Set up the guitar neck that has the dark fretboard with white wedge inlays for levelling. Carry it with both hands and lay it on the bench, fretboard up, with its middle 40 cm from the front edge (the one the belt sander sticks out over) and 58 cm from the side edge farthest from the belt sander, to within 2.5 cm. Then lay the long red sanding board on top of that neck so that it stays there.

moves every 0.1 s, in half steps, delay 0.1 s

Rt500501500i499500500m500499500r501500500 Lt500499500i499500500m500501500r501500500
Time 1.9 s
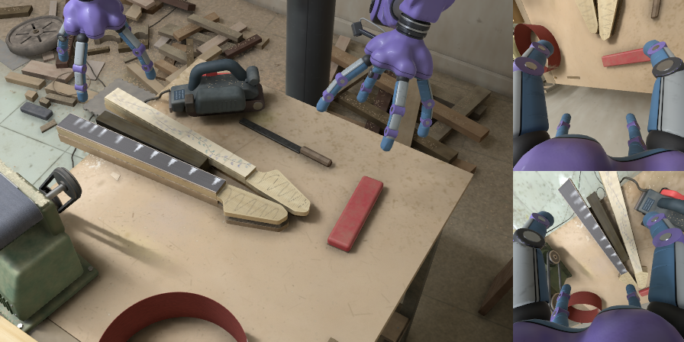C548 R410720530500600500595500469195t500390679i609500679m500609679r391500679 L554717480470590469493531595195t500610679i610500679m500390679r390500679

R502504496499500498500t500512500i488500500m500488500r512500500 L500502500t500488500i488500500m500512500r512500500
R505508488497500495500 L497504499502498503500i488500500m500512500r512500500
R506518475494500490500t500510499i489500499m500489499r511500499 L495510499504496507500t500490500i489500500m500511500r511500500
R511526463490500483500t500506499i490500499m500490499r510500499 L492514498505494509500t500494500i489500500m500511500r511500500
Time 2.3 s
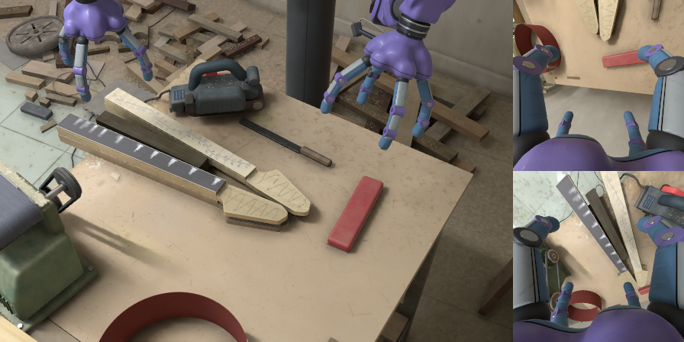C548 R411722528504600498595496469175t500403679i597500679m500597679r403500679 L554718480468590470491529595175t500598679i597500679m500403679r403500679

R516534451486502476500t500505500i489500500m500489500r511500500 L489518497506494510500t500495500i489500500m500511500r511500500
R519538441482504473500t500506500i488500500m500488500r512500500 L486520496508492514500t500495500i489500500m500511500r511500500
R523540436478504471500t500507500i487500500m500487500r513500500 L485522495509492516500t500493500i489500500m500511500r511500500
R526538438477504469500t500508500i488500500m500488500r512500500 L485524495509492516500t500492500i489500500m500511500r511500500
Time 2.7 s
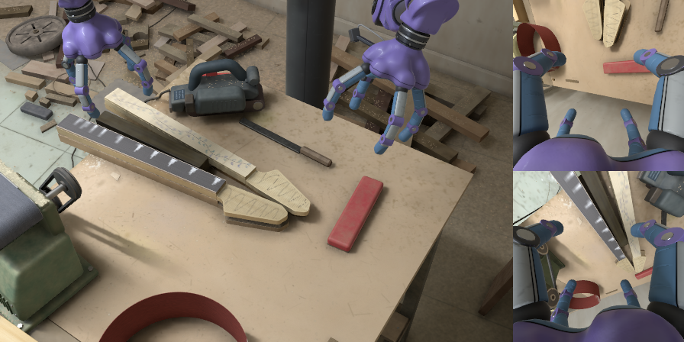C548 R416729516522597487592475469153t500410679i583500679m500583679r417500679 L551722480461588473483523596155t500591679i584500679m500416679r416500679

R528536444476506470500t500508500i488500500m500488500r512500500 L485524497509490516500t500492500i489500500m500511500r511500500
R530534448476506470500t500509500i488500500m500488500r512500500 L485522497507490517500t500492500i489500500m500511500r511500500
R530530452473506469500t500509500i488500500m500488500r512500500 L486522496507492517500t500491500i488500500m500512500r512500500
R532530456471508470500t500510500i488500500m500488500r512500500 L486524496509492516500t500491500i488500500m500512500r512500500
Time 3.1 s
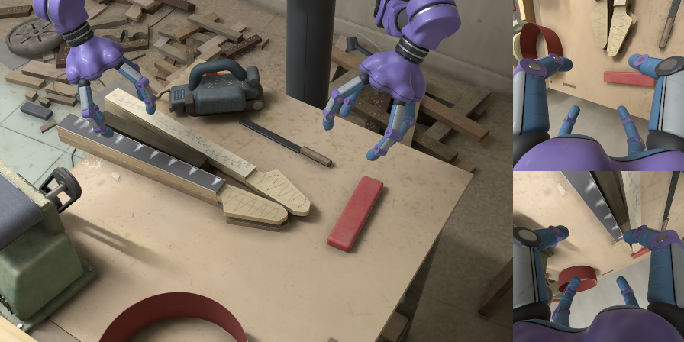C548 R422736505539588473584453471131t500420679i570500679m500570679r430500679 L547726479454585475475515596134t500581679i573500679m500427679r428500679

R532528460471510470500t500510500i488500500m500488500r512500500 L485524497509490516500t500491500i488500500m500512500r512500500
R533528465469512472500t500512500i489500500m500489500r511500500 L485522497509490516500t500491500i488500500m500512500r512500500
R531526470470516473500t500512500i495500500m500495500r505500500 L486524496509492516500t500489500i488500500m500512500r512500500
R531528477471518475500t500512500i496500500m500496500r504500500 L486524496507492517500t500488500i487500500m500513500r513500500
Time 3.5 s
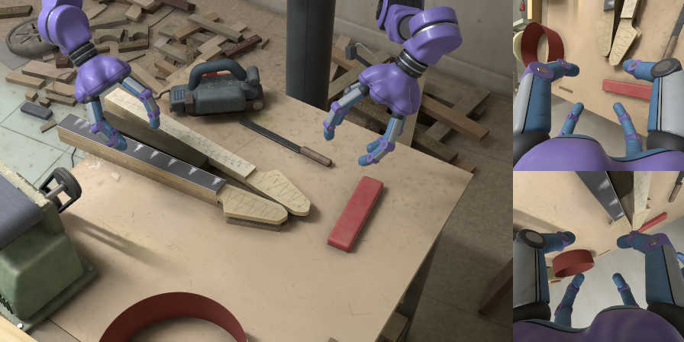C548 R429741497553570453570432477104t500433679i557500679m500557679r443500679 L544731478446581477468505594108t500570679i558500679m500442679r442500679

R528528481472520479500t500501500 L486524496507490517500t500488500i487500500m500513500r513500500
R527528487474524483500t500505499i488500498m500488498r512500498 L486524496509490516500t500487500i494500500m500506500r506500500
R526526494478526485500t500505500i499500500m500499500r501500500 L484522496509492516500t500487500i494500500m500506500r506500500
R527522498480526486500t500504500i502500500 L485524497508492514500t500487500
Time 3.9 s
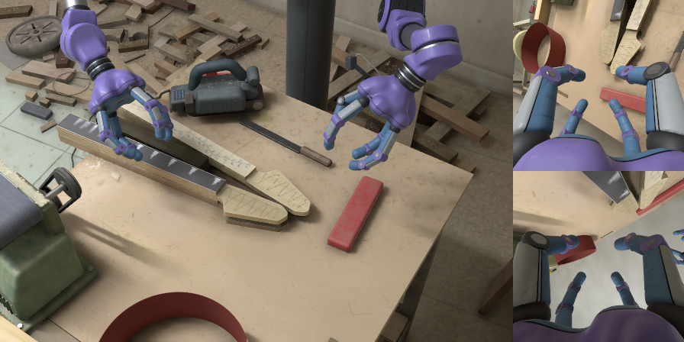C548 R435746492553553433556419481089t500441678i550500678m500550678r450500678 L541736477439576478461495592080t500554679i546500679m500454679r454500679

R529520502482526489500t500500501i503500500m500503500r497500500 L485524497506490515500t500497499i492500498m500508498r508500498
R529518506485526490500t500501500i503500500m500503500r497500500 L485524497507490517500t500492496i484500494m500516494r516500494
R528514509488526491500t500502500 L486524496509492516500t500497500i501500500m500499500r499500500
R528508512488526491500 L486524496509492516500i505500502m500495502r495500502
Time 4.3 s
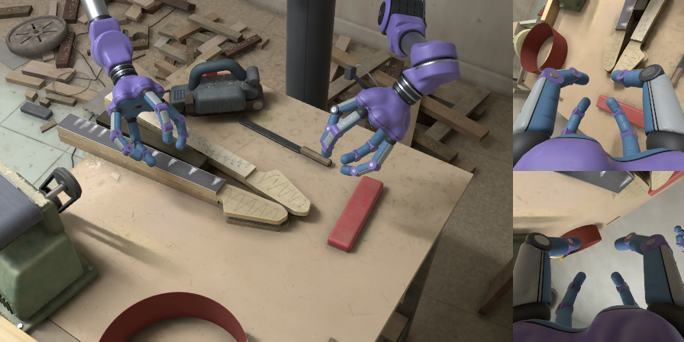C548 R440750493542540419546413481089t500444679i553500678m500553678r447500678 L537741477432570478456485589058t500543677i534500676m500466676r466500676

R530504515490526492500 L485524497509490516500t500501502
R530502520494526490500 L485524497509490516500
R527504519497528488500 L486524496507490517500
R524502518500528488500 L486524496507490517500
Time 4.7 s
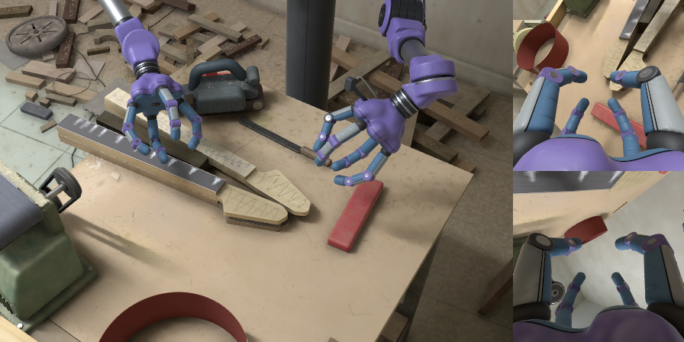C548 R445751496528533410535409478089t500446679i554500678m500554678r446500678 L534746476426563478453474584065t500543679i542500679m500458679r458500679

R521502516506526490500 L485524497509490516500
R517502513510522489500 L485522497508492514500
R515504510514520487500 L485524497508492514500
R515506505518516487500 L485524497509490516500
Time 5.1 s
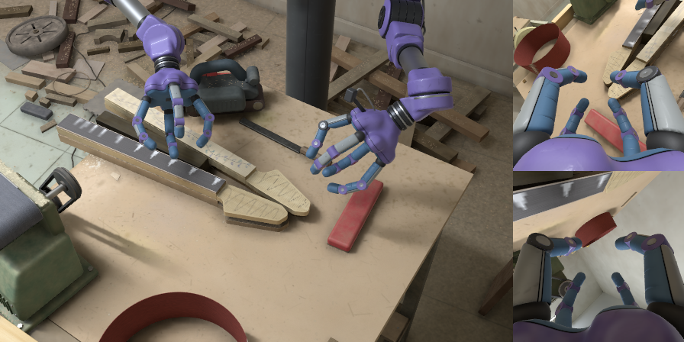C548 R449751499514536408523408468089t500446679i554500678m500554678r446500678 L530751475420556477451464579065t500543679i542500679m500458679r458500679

R516508500521512488500 L486524496509490516500
R518506494522510490500 L486524496507490517500
R519506493523506489500 L485524497507490517500
R522508490525502488500 L485526497509490516500
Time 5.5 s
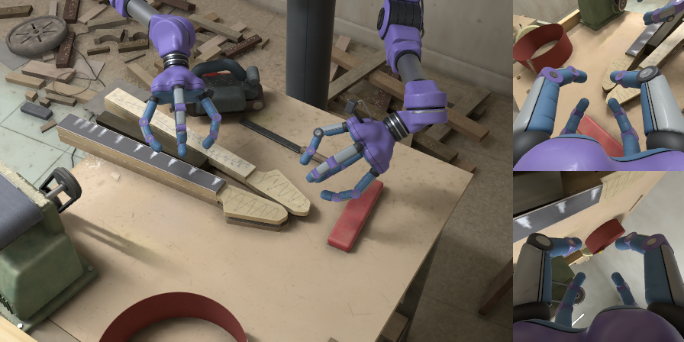C548 R453753499510550414511414451089t500446679i554500678m500554678r446500678 L526756474416547474451451572065t500543679i542500679m500458679r458500679

R521508485527498487500 L485524497509492516500
R523508484530496487500 L485524497508492514500
R523508484530494487500 L485524497508490514500
R524510481530492487500 L483524498507490517500
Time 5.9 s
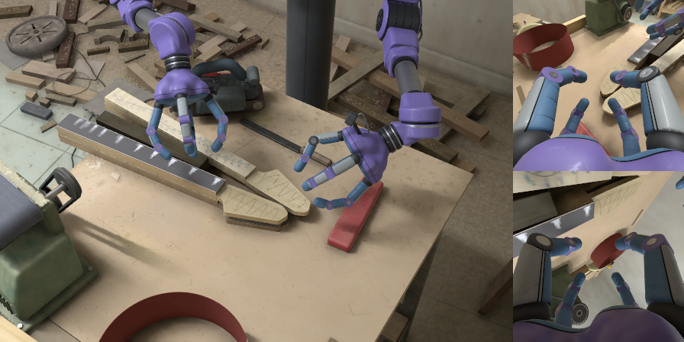C548 R457755497516564425505423436089t500446679i554500678m500554678r446500678 L523761474413540472452443566065t500543679i542500679m500458679r458500679

R524512481531488486500 L486522496506492515500
R522514482533486485500 L489520497507492512500
R520516486533484485500 L490514499506494510500
R519518489533482485500 L494512501504496507500
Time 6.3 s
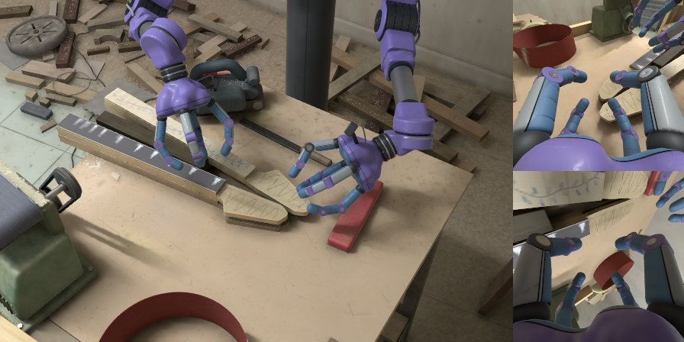C548 R463759494530577443505440420089t500446679i554500678m500554678r446500678 L520765473411533468454435560065t500543679i542500679m500458679r458500679

R519520489531482486500 L497506499502498503500
R517516493529484486500
R514512496522486490500
R511506498514490492500
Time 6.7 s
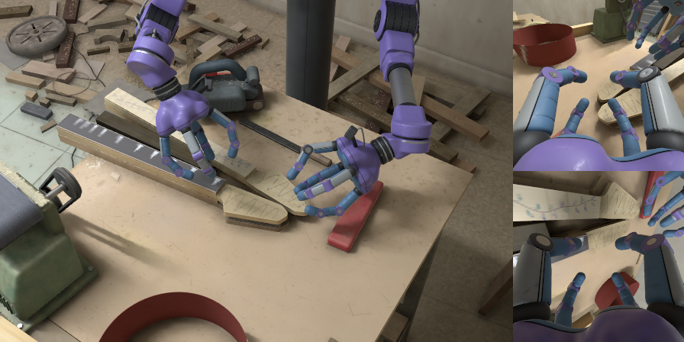C548 R467763493545583467511459410089t500446679i554500678m500554678r446500678 L520766473411531467455433559065t500543679i542500679m500458679r458500679

R507504500507494496500
hold
R502500499 L500500500
hold
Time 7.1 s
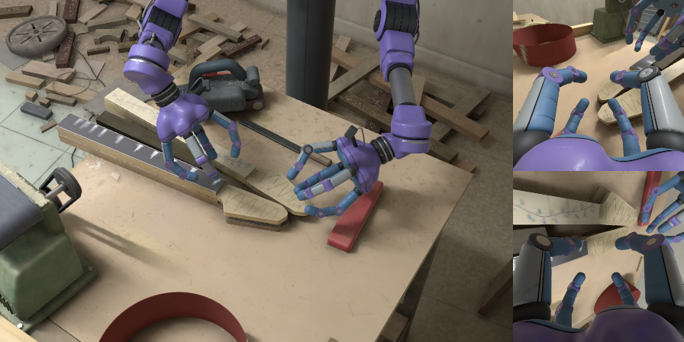C548 R469763493547583471513461409089t500446679i554500678m500554678r446500678 L520766473411531468455433559065t500543679i542500679m500458679r458500679

hold
R498506501
R498514501
R500526500
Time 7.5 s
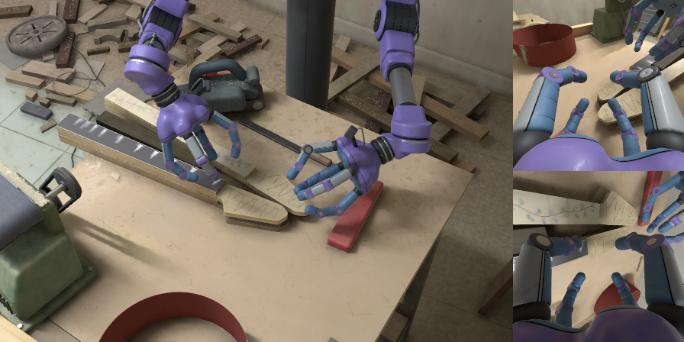C548 R468764493547583471513461409089t500446679i554500678m500554678r446500678 L520766473411531468455433559065t500543679i542500679m500458679r458500679

R501538497
R499546498
R498550501t500501500
R498546501t500502500i498500500m500498500r502500500
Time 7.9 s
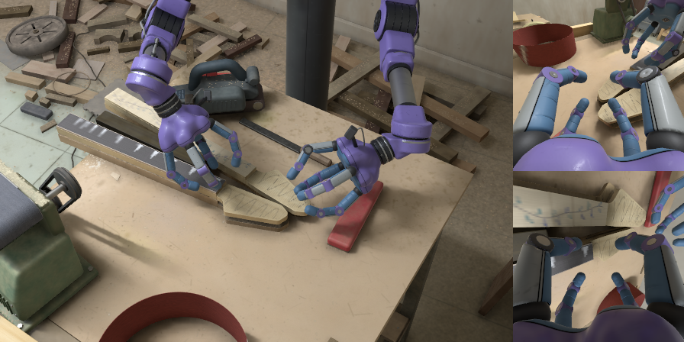C548 R468774493547583471513461409089t500446679i554500678m500554678r446500678 L520766473411531467455433559065t500543679i542500679m500458679r458500679

R500538500500500500500t500508498i489500498m500489498r511500498
R500528500t500505500i496500500m500496500r504500500
R500520500i497500501m500497501r503500501
R500510500t500502500i497500500m500497500r503500500
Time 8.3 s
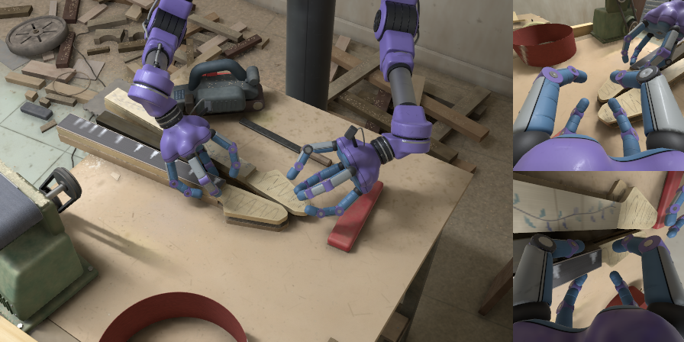C548 R469780493548583471513461409077t500453678i549500678m500549678r451500678 L520766473411531467455433559065t500543679i542500679m500458679r458500679

Rt500508497i487500496m500486496r514500496
Rt500512496i481500494m500481494r519500494
Rt500496502i502500502m500502502r497500502
Ri497500504m500497504r494498502
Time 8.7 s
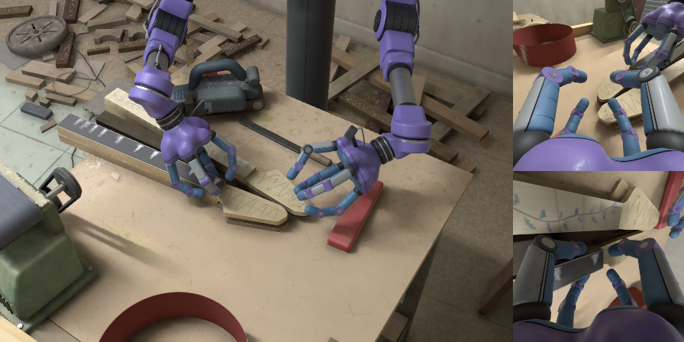C548 R468780493547584472513462408059t500457677i535500675m500535675r459503677 L520766473411531468455433559065t500543679i542500679m500458679r458500679

Rt500497501i507500503m500507503r498497501
Rt500509497i489500496m500489496r514499496
Rt500519493i477500489m500477489r528500490
Rt500522491i471500486m500472486r532499486
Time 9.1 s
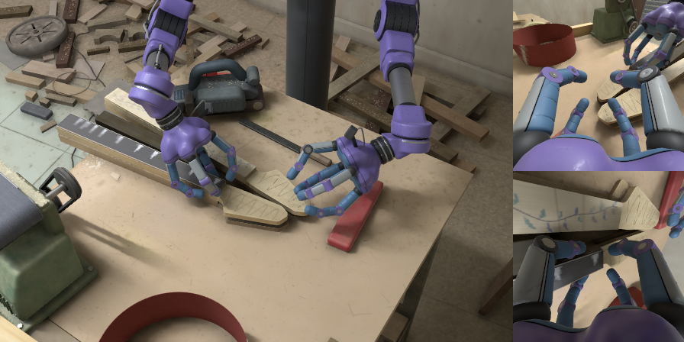C548 R468781493547584472513462408052t500458677i530500674m500530674r460503677 L520766473411531468455433559065t500543679i542500679m500458679r458500679

Rt500520492i481500490m500481490r528495487
Rt500519493i490500496m500490496r529490487
Ri498500501m500498501r528487487
Rr529486487
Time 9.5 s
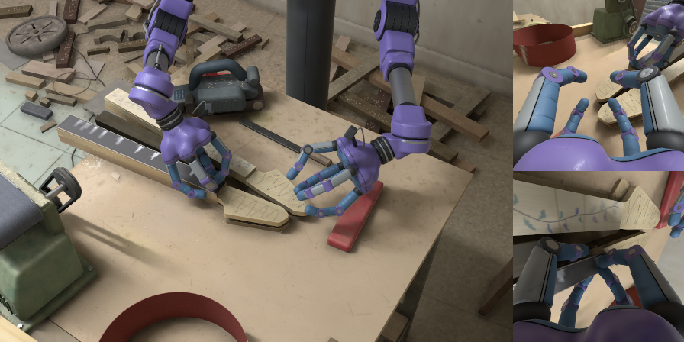C548 R468781493547583471512462408030t500463677i512500666m500512666r463509677 L520766473411531468455433559065t500543679i542500679m500458679r458500679

Rm500499500r528485486
hold
Rt500518492r528484486
hold
R500496500i499502500r528482486
Rt500518491i499501500
R500496500
hold
Rt500518492i499503499r528481486
R498496501
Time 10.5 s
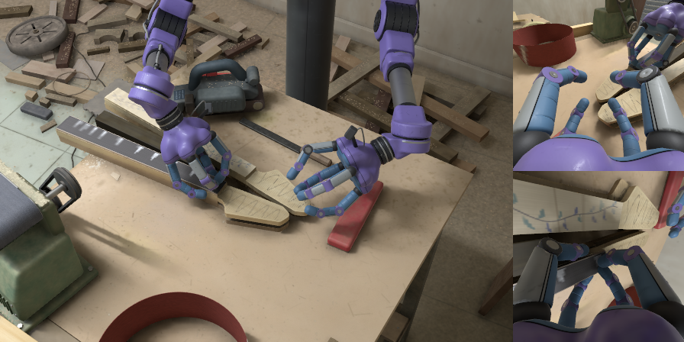C548 R469781492548583471513461409030t500462677i512500667m500512666r463508677 L520766473411531468455433559065t500543679i542500679m500458679r458500679

R498492501500500500500i499500500
R498486501499500498500
R498478501498500497500
R497472499497500495500
R493464492495502496500i499504499r528478486
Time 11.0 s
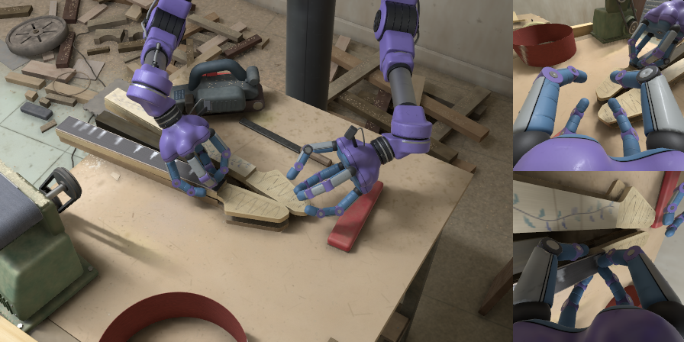C548 R468778493549582471512460409030t500462678i512499667m500512667r463508677 L520766473411531468455433559065t500543679i542500679m500458679r458500679

R490464487494504494500
R488470484497506495500i499500499r528480486
R488478484498506497500
R492484486498504497500
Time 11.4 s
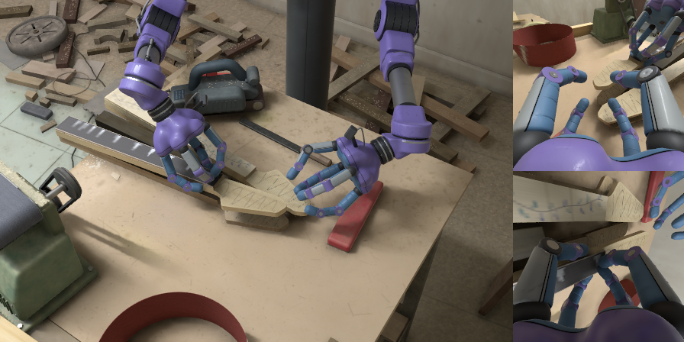C548 R466771490552579467507458410031t500461678i512500667m499512667r463507677 L520766473411531468455433559065t500543679i542500679m500458679r458500679

R495490491
R497494495498502501500
hold
hold
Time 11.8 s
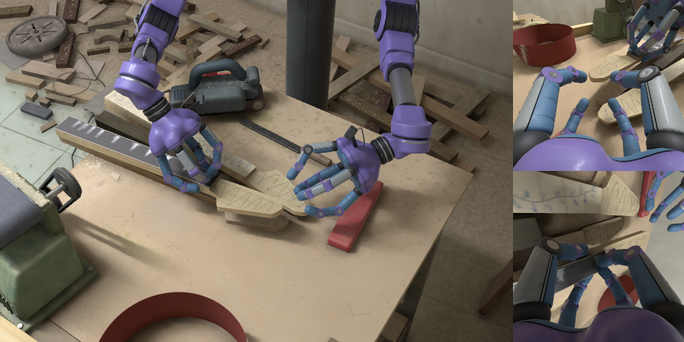C548 R465769488552578465505457410031t500462678i512499667m499512667r463507677 L520766473411531468455433559065t500543679i542500679m500458679r458500679

hold
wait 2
R500500500
R501502502
hold
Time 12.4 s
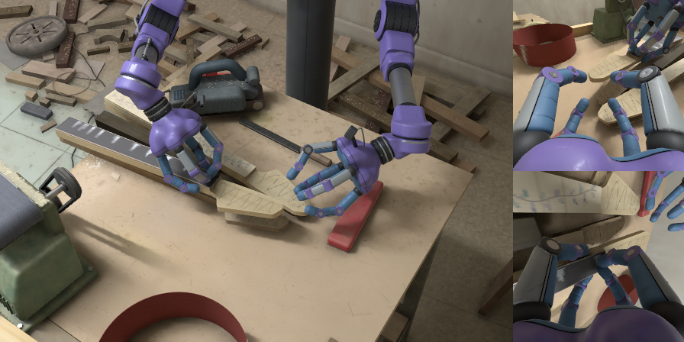C548 R466770488552578465505456410031t500462678i512499667m499512667r463507677 L520766473411531468455433559065t500543679i542500679m500458679r458500679

R498498501
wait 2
L495502499
L487504498
L478508494
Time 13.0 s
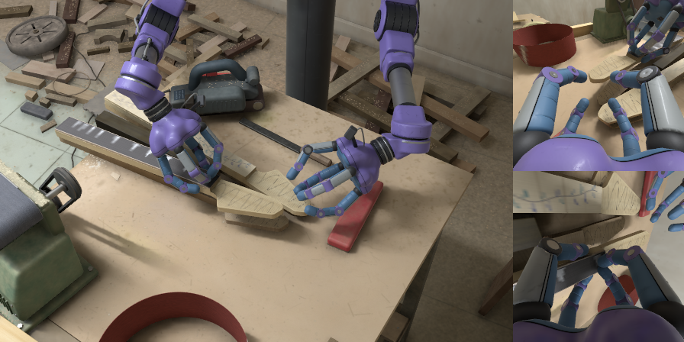C548 R465770488552578465505456410031t500461678i512499667m499512667r463507677 L519766473411531468455433559065t500543679i542500679m500458679r458500679

L467512491
L461514488
L455514487t500498500i498500500m500502500r502500500
L460514486t500497499i496500499m500504499r504500499
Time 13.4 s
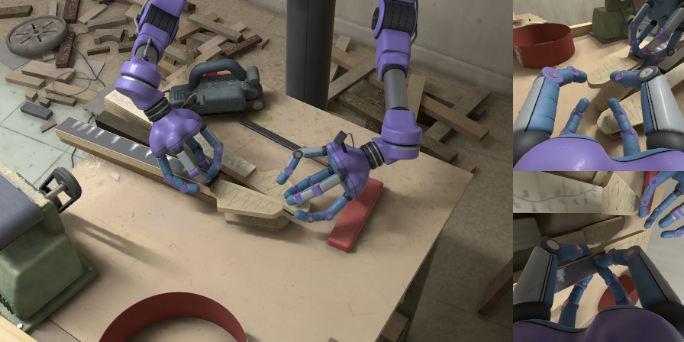C548 R465770488552578465505456410031t500461678i512499667m499512667r463507677 L512769471411531468455433559065t500543679i542500679m500458679r458500679

L465512488t500494498i491500497m500509497r509500497
L473510490t500495500i495500500m500505500r505500500
L483506494t500497501
L491502496t500502501i502500501m500498501r498500501
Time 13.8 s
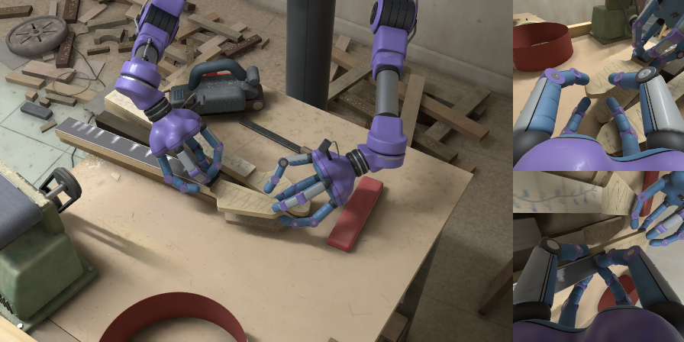C548 R465770488552578465505456410031t500461678i512499667m499512667r463507677 L505771468411531468455432559053t500537678i536500678m500464678r464500678

Lt500496499i493500498m500507498r507500498
L500500500t500499500i499500500m500501500r501500500
Li500500501m500500501r500500501
Lt500490500i491500501m500509501r509500501
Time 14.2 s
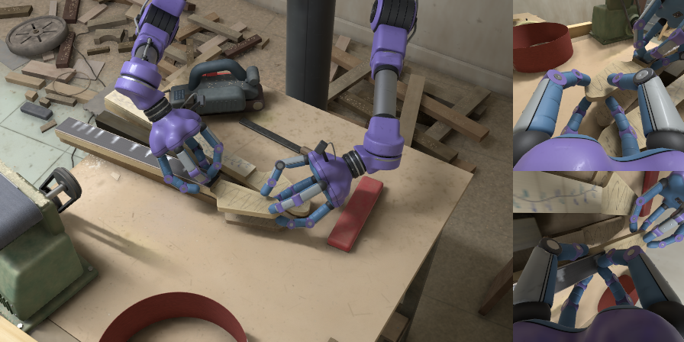C548 R465770488552578465505456410031t500461678i512499667m499512667r463507677 L504771468411531468455433559048t500535678i533500678m500467678r467500678

Lt500489500
Lt500488500i487500500m500513500r513500500
Lt500499500i497500499m500503499r503500499
Lt500497497i492500495m500507495r508500495
